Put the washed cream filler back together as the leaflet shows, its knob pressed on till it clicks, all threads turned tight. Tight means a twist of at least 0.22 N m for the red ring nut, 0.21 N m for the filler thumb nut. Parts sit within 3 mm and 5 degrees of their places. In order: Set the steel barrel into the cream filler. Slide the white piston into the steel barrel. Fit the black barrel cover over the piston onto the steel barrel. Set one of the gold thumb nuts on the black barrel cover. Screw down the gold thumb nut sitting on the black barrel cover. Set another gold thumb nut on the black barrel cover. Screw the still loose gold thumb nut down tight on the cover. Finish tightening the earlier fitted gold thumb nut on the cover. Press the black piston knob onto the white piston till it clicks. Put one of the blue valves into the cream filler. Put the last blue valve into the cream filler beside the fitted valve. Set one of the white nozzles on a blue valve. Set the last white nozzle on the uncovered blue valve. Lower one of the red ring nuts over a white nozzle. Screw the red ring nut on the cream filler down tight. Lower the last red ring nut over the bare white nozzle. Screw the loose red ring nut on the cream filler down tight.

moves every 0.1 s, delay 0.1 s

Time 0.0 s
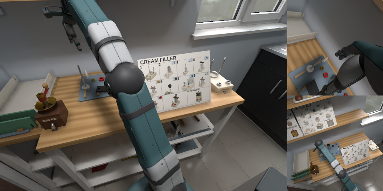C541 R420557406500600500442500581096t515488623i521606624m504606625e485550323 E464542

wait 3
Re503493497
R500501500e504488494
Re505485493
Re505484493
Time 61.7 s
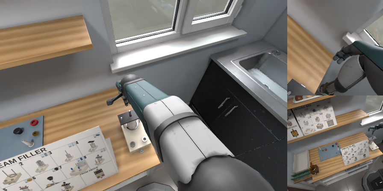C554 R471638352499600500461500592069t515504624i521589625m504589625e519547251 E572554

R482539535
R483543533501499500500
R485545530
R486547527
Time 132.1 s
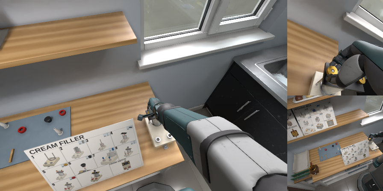C554 R505653337482598500502500600019t514529624i522563625m504563625e530541245 E572554

Rt501505499i499497499m500498500
Rt500499500i499501500m500501500
Rt500497500i500503500m500503500
R500499500500497498500t500495500i500505500m500505500
R497499499502481486500t500495500i500506500m500506500
R494500499505463474500t501497500
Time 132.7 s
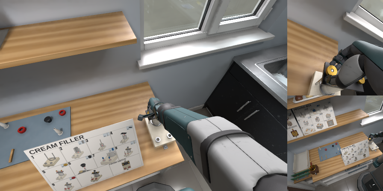C554 R505653337484599500501500600026t514525624i522566626m503566625e530541245 E572554

R494500498510455469500t501500500i499502500
R495501496512458471500
R497500496509473482500
R498500498504489493500m501500500
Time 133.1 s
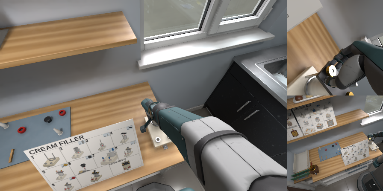C554 R505653336520597513447499585033t515523624i521571626m503570625e529541244 E572554

hold
hold
Rt500505500i500494500m500495500
R500500500500500500500
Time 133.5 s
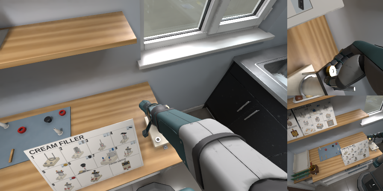C554 R504653336525595519439500580032t515523624i521570626m504570625e528541244 E572554

Ri500494500m500495500
Rt500499500i500494500m500495500
Rt500501500i500498500m500501500
Rt501512497i500492497m500498499
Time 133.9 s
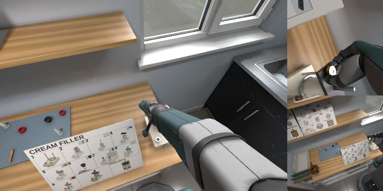C554 R504653336524595519439500579024t515526625i521564626m504564625e528541244 E572554

Rt502524493i500486495m500495498
Rt503529490i499482493m500492497
Rt502520494i499487496m500495498
Rt501518494i499488496
Rt501517495
Rt501516495i500489496m500496498
R501500500499502501500
R502499502495512508500
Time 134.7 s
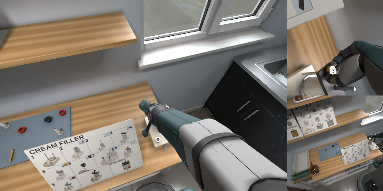C554 R504653336524595519439500580020t515528624i521563625m504564625e528541244 E572554

R503499503491523515500i499489497
R504499503491529520500
R505499503492531521500t504518495i498488497
R506499502495532522500t506520494i498487496m501495499
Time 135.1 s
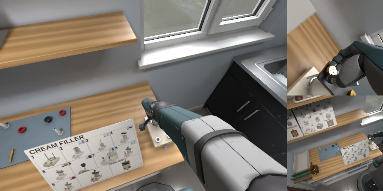C554 R504653336510599505463499593020t512529624i522563625m504564624e529541245 E572554

R507500501497530521500t507522492i498486494m501494498
R506500500499519514500t508523492i499485494
R504500500499508505500t509522493i499486495
R503500500500502501500
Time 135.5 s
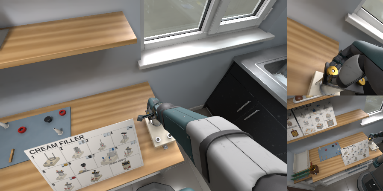C554 R505653336483599500501500600019t511529624i522563625m504564624e530541245 E572554

hold
Rt510523492
Rt508517495i498489496m500495499
Rt502506499i499496499m500498500
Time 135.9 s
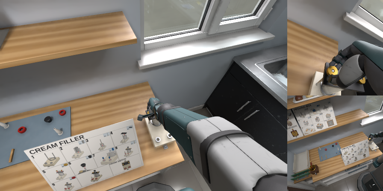C554 R505653337482598501502500600020t511529624i522563625m505564624e530541245 E572554

Rt500499500i500501500m500501500
Rt500497500i500503500m500503500
Rt500495500i500505500m500505500
hold
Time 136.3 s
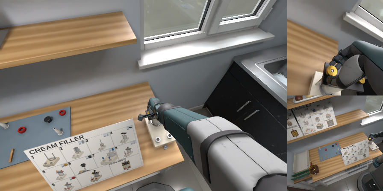C554 R505653337482598501502500600025t511526624i522566626m504566624e530541245 E572554

Ri500504500m500501500
Rt502499500m500501500
Rt503500501i499501500
R500499500m500501501
R498499500500496498500t502500500i499500500m500501501
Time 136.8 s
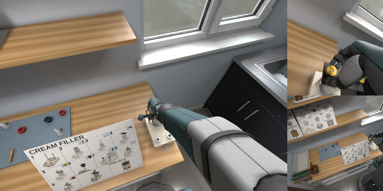C554 R505653337482598501502500600032t513523624i522570626m504569624e530541245 E572554

R496499499502481486500t502500500
R494500499505464474500
R494500498509455469500
R495501496512457470500
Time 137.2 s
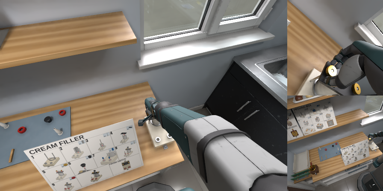C554 R505653337506600504468499595032t515523624i521570626m504570625e529541245 E572554

R497501496509473482500
R498500498504490493500
hold
R500500500500500500500
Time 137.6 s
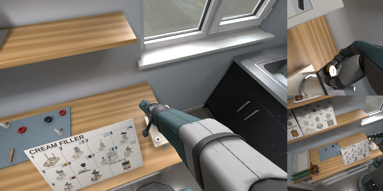C554 R504653336525595519439500580032t515523625i521570626m504570625e528541244 E572554

Rt500506500i500494500m500495500
hold
Ri500494500m500495500
Rt500500499i500499500m500495500
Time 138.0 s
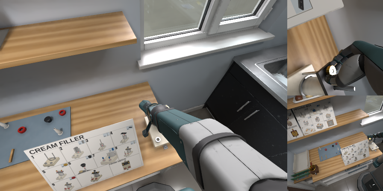C554 R504653336525595519439500580024t515527625i521566626m504566625e528541244 E572554

Rt500506498i500495498m500498499
Rt501517495i499488496m500496498
Rt503527491i499482494m500493497
R500500500t503530489i499481493m500492496
Ri499481493
hold
Rt504527490i499482494m500493497
Ri499483494
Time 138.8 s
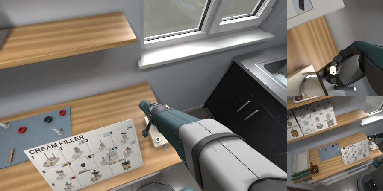C554 R504653336524595519439500580020t514529624i521563625m504563624e528541244 E572554

R501499501499502501500t504525491
R502499502495512508500i499484495m501494498
R504499504492523515500t504524492i500485495
R505499504491529519500t505523492
R506499503492532521500t506523493
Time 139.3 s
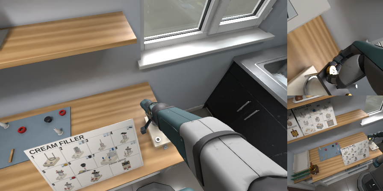C554 R504653336513599507458499591020t512529624i522563625m504564625e529541245 E572554

R506499502495532522500t507522493i498486495m500494498
R506500501497530521500t507521493i498488495
R506500500499520514500i498489496
Rt509520494
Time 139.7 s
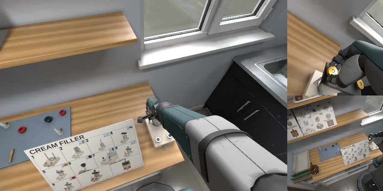C554 R505653336488599500495500600019t511529624i522562625m504564625e530541245 E572554

Rt509521494i498488496
Rt510522493i498487496
Rt508517495i498490497m500495498
Rt503506499i500497499m500498500
